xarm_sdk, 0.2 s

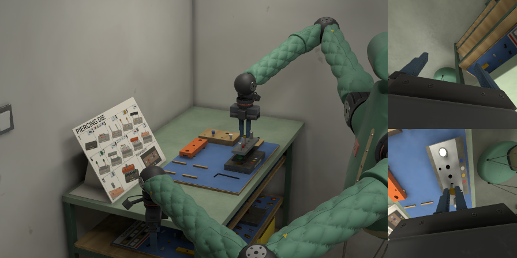R 486 -444 145, -2 0 -100, -91 42 2, 14. L 814 91 -3, 0 0 -100, 0 -100 0, 110. Base. Camera 681 1643 960, 0 -94 -35, -100 0 0
right.set_servo_cartesian([486.1, -444.1, 145.4, 179.1, -0.2, -114.6])
right.set_gripper_position(110)
left.set_servo_cartesian([814.4, 91.3, -3.1, -179.9, 0.1, 0.0])
left.set_gripper_position(850)
base.move(0.0, 0.0, 0.0)

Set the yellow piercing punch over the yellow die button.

right.set_servo_cartesian([485.7, -444.5, 139.5, 179.1, -0.2, -114.6])
right.set_gripper_position(0)
left.set_servo_cartesian([814.2, 91.2, -3.0, -179.9, 0.1, 0.0])
